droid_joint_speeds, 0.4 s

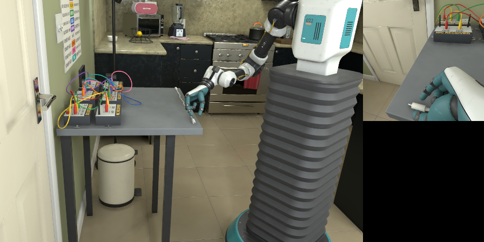R joints -25 33 119 18 -37 69, 397 -301 889, 37 54 -75, 83 -56 0, 10, tips 15 29 125, 15 64 125, 6 43 74, -10 41 66, -21 39 60. Torso joints 415. Base. Camera 1372 625 1338, -65 -68 -34, -73 68 6

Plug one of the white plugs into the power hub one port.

[0.01, 0.01, -0.01, 0.01, 0.00, -0.01, 0.90, 0.000, 0.000, 0.000, 0.000, 0.000, 0.000, 0.000, 0.000, 0.000, 0.000, 0.000, 0.000, 0.000, 0.000, 0.000, 0.000, 0.000, 0.000, 0.000]
